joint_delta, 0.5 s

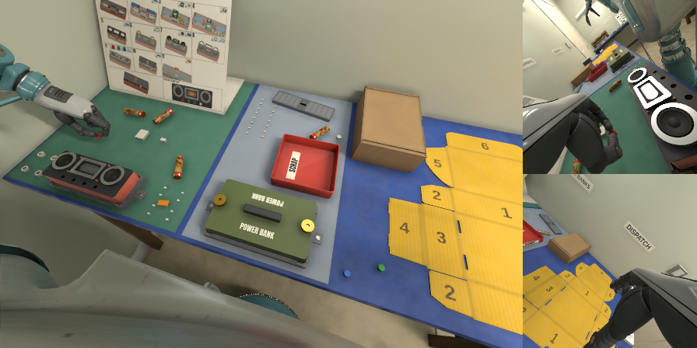R joints -8 75 76 125 95 -112 22, 315 -453 313, 0 0 -100, 100 0 0, 96, tips 15 -12 123, 21 106 124, 4 106 125. L joints 100 82 -111 62 142 -82 -106, 399 540 50, 0 -9 -100, -27 96 -9, 2, tips 18 -34 107, 18 -57 108, 6 -44 65. Torso joints 251. Base. Head 18 57. Camera 158 22 470, 52 17 -84, 31 -95 0

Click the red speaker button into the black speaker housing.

R500501501499501500500500 L563716551736402564698498t500497499i501504498m500500500
